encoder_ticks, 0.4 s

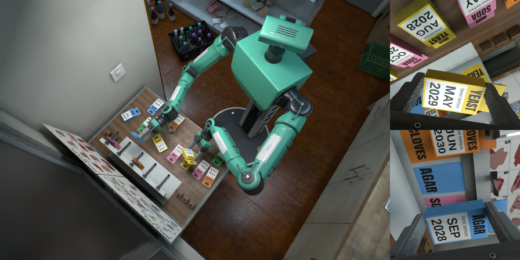R joints 28 21 -39 98 -19 -40 139, 746 -123 170, 97 16 -17, 16 6 99, 84. L joints 85 25 -115 122 26 -96 85, 549 99 141, 75 19 -63, 17 87 46, 84. Torso joints 741. Base. Camera 745 407 1441, -20 -30 -93, -85 53 1
2362,2289,1605,3158,1830,1595,3634,84,3013,2328,734,3432,2339,960,3021,84,741,0,0,2048

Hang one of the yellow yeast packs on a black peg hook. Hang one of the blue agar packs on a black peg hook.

2342,2186,1679,3056,1651,1758,3710,81,3067,2315,642,3407,2246,964,2905,82,740,0,0,2048
